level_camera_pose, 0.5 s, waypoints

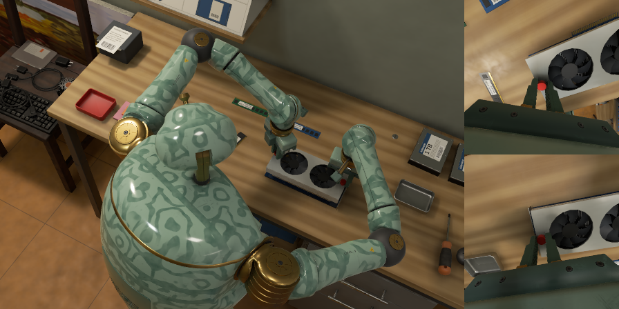R 361 1346 810, 0 100 0, -91 0 42, 17. L 170 1347 910, -1 100 0, 45 0 -89, 16. Base. Camera 1419, 2 83 56, 100 -2 0
R590836453500600500409500542017 L542837477499600500545500411016 B500500500

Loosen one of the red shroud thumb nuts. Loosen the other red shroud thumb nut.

R590836452501600501402501480009 L542837478499600500590501456008
